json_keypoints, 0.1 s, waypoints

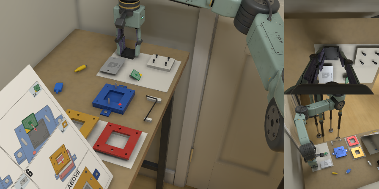R 615 -439 25, 0 0 -100, -97 25 0, 43. Base. Camera 494 461 594, 6 -76 -64, -99 -10 3
{"arm": {"points": [614.8, -439.1, 145.4, 645.5, -446.9, 25.5, 584.2, -431.4, 25.4]}, "base": [0.0, 0.0, 0.000]}

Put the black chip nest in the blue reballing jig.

{"arm": {"points": [614.4, -437.1, 162.6, 640.4, -443.6, 42.7, 588.7, -430.3, 42.6]}, "base": [0.0, 0.9, 0.000]}
